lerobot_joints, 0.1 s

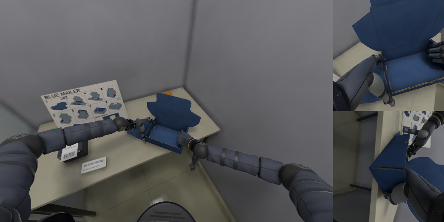R joints 41 36 -85 96 -7 -36 14, 532 -88 20, 64 -22 -73, 33 95 0, 10, tips 12 32 124, 20 59 124, 4 53 124, -13 55 121, -27 56 109. L joints 56 46 -89 89 61 -25 48, 546 135 60, -13 -42 -90, -97 23 3, 96, tips -1 11 121, 23 -122 113, 3 -125 113, -12 -124 110, -29 -120 89. Torso joints 771. Base. Camera 125 5 704, 69 4 -72, 5 -100 0
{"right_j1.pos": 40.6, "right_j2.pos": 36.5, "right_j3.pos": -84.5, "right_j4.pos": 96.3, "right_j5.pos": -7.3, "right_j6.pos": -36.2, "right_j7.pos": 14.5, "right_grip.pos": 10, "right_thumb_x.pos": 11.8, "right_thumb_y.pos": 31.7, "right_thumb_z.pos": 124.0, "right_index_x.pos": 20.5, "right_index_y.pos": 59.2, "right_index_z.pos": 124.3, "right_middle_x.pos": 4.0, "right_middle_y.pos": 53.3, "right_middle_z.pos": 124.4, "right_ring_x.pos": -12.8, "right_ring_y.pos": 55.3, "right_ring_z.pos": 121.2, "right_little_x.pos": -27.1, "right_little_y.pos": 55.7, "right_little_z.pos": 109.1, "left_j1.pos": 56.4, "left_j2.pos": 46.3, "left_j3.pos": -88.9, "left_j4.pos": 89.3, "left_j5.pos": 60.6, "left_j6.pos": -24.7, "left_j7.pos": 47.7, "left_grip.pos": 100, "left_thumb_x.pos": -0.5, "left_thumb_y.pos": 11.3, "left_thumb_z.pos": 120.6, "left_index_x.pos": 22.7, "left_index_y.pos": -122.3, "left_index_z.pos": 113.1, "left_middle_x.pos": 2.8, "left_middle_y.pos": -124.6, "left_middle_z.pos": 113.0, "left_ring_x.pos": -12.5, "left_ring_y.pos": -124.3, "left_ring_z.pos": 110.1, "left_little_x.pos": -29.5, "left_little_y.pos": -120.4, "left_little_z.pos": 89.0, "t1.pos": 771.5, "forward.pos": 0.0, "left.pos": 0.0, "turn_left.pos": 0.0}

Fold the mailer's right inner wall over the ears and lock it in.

{"right_j1.pos": 38.4, "right_j2.pos": 36.4, "right_j3.pos": -83.5, "right_j4.pos": 95.2, "right_j5.pos": -12.1, "right_j6.pos": -35.7, "right_j7.pos": 15.4, "right_grip.pos": 0, "right_thumb_x.pos": 15.2, "right_thumb_y.pos": 40.5, "right_thumb_z.pos": 122.2, "right_index_x.pos": 20.8, "right_index_y.pos": 59.4, "right_index_z.pos": 124.4, "right_middle_x.pos": 4.1, "right_middle_y.pos": 52.5, "right_middle_z.pos": 124.1, "right_ring_x.pos": -12.9, "right_ring_y.pos": 55.3, "right_ring_z.pos": 121.2, "right_little_x.pos": -27.0, "right_little_y.pos": 55.7, "right_little_z.pos": 109.1, "left_j1.pos": 56.3, "left_j2.pos": 47.1, "left_j3.pos": -88.7, "left_j4.pos": 90.5, "left_j5.pos": 60.3, "left_j6.pos": -25.2, "left_j7.pos": 48.1, "left_grip.pos": 100, "left_thumb_x.pos": 0.6, "left_thumb_y.pos": 14.4, "left_thumb_z.pos": 119.6, "left_index_x.pos": 22.7, "left_index_y.pos": -124.3, "left_index_z.pos": 111.6, "left_middle_x.pos": 2.8, "left_middle_y.pos": -126.6, "left_middle_z.pos": 111.5, "left_ring_x.pos": -12.5, "left_ring_y.pos": -126.3, "left_ring_z.pos": 108.6, "left_little_x.pos": -29.7, "left_little_y.pos": -121.1, "left_little_z.pos": 88.3, "t1.pos": 770.4, "forward.pos": 0.0, "left.pos": 0.0, "turn_left.pos": 0.0}
